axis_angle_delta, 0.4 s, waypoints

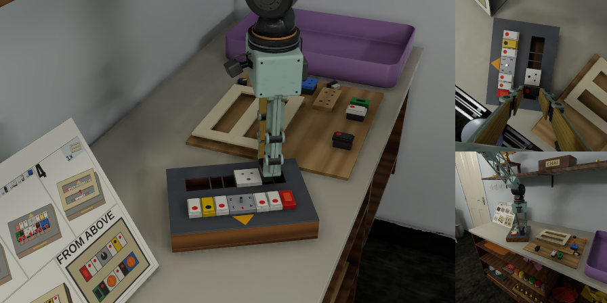R 941 29 96, 0 0 -100, 52 -85 0, 45. Base. Camera 614 936 758, 35 -75 -56, -91 -41 -1

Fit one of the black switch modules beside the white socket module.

position: 0.0 0.0 -1.0; gripper: 3.6
base: 0.0 0.0 0.0
